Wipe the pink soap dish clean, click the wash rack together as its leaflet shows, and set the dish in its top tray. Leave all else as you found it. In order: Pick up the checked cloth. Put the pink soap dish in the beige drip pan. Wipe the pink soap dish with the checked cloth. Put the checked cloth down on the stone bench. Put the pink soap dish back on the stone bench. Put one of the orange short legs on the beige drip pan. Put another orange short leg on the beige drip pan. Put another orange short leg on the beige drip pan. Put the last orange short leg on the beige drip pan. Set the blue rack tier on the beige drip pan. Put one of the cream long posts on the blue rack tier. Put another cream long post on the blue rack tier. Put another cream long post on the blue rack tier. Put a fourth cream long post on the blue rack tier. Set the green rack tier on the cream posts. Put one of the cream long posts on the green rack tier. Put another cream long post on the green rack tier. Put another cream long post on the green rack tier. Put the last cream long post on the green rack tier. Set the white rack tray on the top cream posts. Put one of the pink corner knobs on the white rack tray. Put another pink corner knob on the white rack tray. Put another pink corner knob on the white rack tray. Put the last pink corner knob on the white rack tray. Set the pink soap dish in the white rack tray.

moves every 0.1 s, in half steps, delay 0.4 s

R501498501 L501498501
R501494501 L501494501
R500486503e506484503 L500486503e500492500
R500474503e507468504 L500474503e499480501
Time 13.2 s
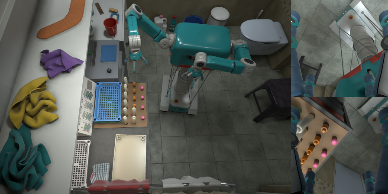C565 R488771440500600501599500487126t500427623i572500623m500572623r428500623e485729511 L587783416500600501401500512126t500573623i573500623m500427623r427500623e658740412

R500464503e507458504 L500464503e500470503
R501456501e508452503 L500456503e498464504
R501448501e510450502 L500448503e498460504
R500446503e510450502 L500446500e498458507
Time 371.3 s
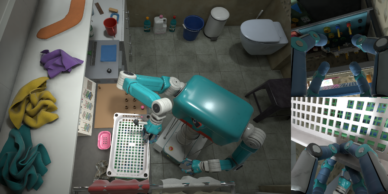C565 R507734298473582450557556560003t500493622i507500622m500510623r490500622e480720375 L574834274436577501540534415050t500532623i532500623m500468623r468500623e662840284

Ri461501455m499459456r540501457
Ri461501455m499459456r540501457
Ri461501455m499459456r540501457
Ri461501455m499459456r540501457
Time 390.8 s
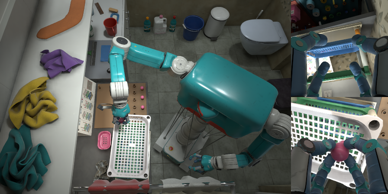C565 R475721317497596472564524573021t500483623i518500623m500518623r484500623e473689404 L574781275436577501540534415050t500532623i532500623m500468623r468500623e661786286

R480504398m502483491
R478506400t500511495m502483491
R476506402m502483491
R477504406500502500500m502483491
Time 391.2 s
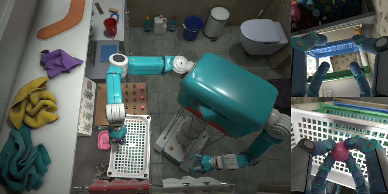C565 R472722293496596472566524571021t500484623i518500623m500518623r484500623e471691380 L574781274436577501540534415050t500532623i532500623m500468623r468500623e661786286

R481502422m502483492r515500493
R487502448m502483492
R492500475m502483492
R497498495498500502500t500509496i485500493m502485493r513500494
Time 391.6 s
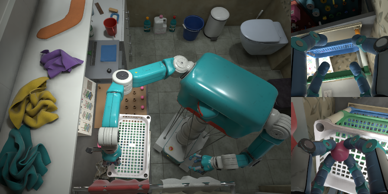C565 R467724271496596472567523571020t500484623i517500623m500518623r484500623e478692357 L574781274436577501540534415050t500532623i532500623m500468623r468500623e661786286

R500496502t500507497i487500494m502488494r510500496
Rm502488494
Rm502488494
Rm502488494
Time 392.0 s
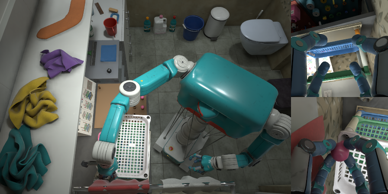C565 R464725261495596472567524570020t500484623i517500623m500518623r484500623e487691343 L574781274436577501540534415050t500532623i532500623m500468623r468500623e661786286

R494502501498500500500m502488494
R490506501m502488494
R492510501498500500500m502488494
R498512500m502488494
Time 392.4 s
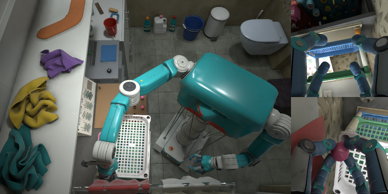C565 R464725261495596472567524570021t500483623i518500623m500518623r483500623e487691343 L574781274436577501540534415050t500532623i532500623m500468623r468500623e661786286

R500510502m502488494
R502506502m502488494
Rt500509496i486500493m502486494r512500494
R500506500t500510495i484500492m502485493r514500493 L500498500
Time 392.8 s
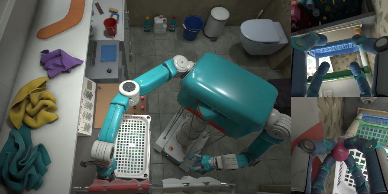C565 R462727261495595471567525570021t500483623i518500623m500518623r483500623e486692343 L574781274436577501540534415050t500532623i532500623m500468623r468500623e661786286

Rt500511494i483500491m502483492r516500492
Rm502483492
Rm502483492
R500508500m502483492
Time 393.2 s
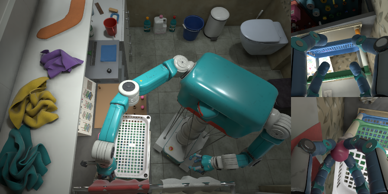C565 R462728261495595470567525570021t500484623i517500623m500518623r484500623e486693344 L574781275436577501540534415050t500532623i532500623m500468623r468500623e661786286

Rm502483491
R502504502m502483491
Ri483500492m502483492
R500504500m502483492
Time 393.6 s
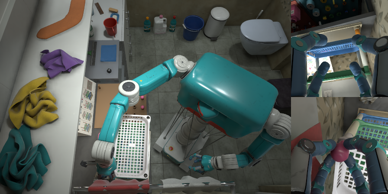C565 R462728261495595470567525570020t500484622i517500623m500518623r484500623e486693343 L574781275436577501540534415050t500532623i532500623m500468623r468500623e661786286

R500500498m502483492
Rm502483491
Rt500510495m502483491
R498498500m502483491
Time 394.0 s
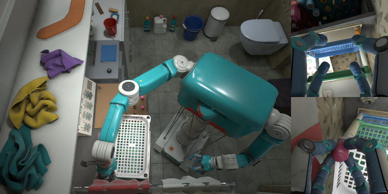C565 R462728261495595470567525570020t500484622i517500623m500518623r484500623e486693344 L574781274436577501540534415050t500532623i532500623m500468623r468500623e661786286

R498500502m502483491
R500502500m502483491
R500504502t500509496i484500493m502485493r514500494
Rt500511495i483500491m502483491r515500492
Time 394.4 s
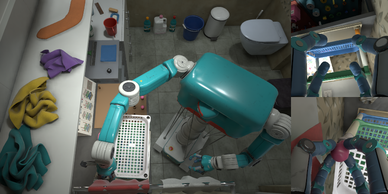C565 R462728261495595470567525570020t500484622i517500623m500518623r484500623e486693343 L574781274436577501540534415050t500532623i532500623m500468623r468500623e661786286

R500506500m502483491
R498504502m502483492
R497502504i483500492m502483492
R499502504m502483492r515500493
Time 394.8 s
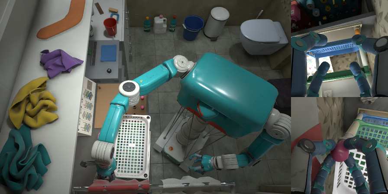C565 R462728261495595470567525570020t500484622i517500623m500518623r484500623e486693343 L574781275436577501540534415050t500532623i532500623m500468623r468500623e661786286

R501500504m502483492
R503500505m502483491
Rm502483491
R502498502m502483491
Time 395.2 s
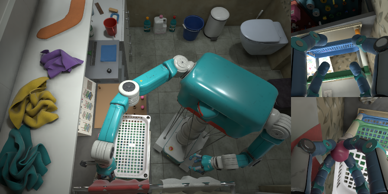C565 R462728261495595470567525570020t500484622i517500623m500518623r484500623e486693343 L574781274436577501540534415050t500532623i532500623m500468623r468500623e661786286

R504498503i483500491m502483491
R504500501m502483491
R504502501t500507497i487500494m502488494r510500496
R502502502m502488494
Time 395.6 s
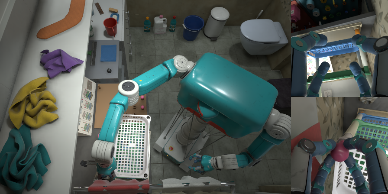C565 R462728261495595470567525570020t500484622i517500623m500518623r484500623e485693344 L574781274436577501540534415050t500532623i532500623m500468623r468500623e661786286

R497504504m502488494
R498504502m502488494
R500504502m502488494
R502506502m502488494
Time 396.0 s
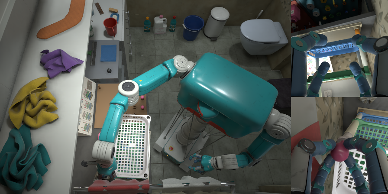C565 R463728261495595471567525570021t500483623i517500623m500518623r483500623e485693344 L574781274436577501540534415050t500532623i532500623m500468623r468500623e661786286

R500506502m502488494
R500504502m502488494
R500504502500500498500m502488494
R500504502m502488494
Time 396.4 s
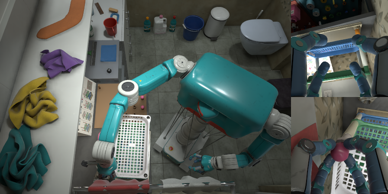C565 R463729261495595471567525570021t500483623i517500623m500518623r483500623e485694344 L574781274436577501540534415050t500532623i532500623m500468623r468500623e661786286

R500504500m502488494
R502506502t500508496m502487494r511500495
R502506502t500510496i485500493m502486494r513500494
R500506502500500498500t500511495i484500492m502484493r515500493
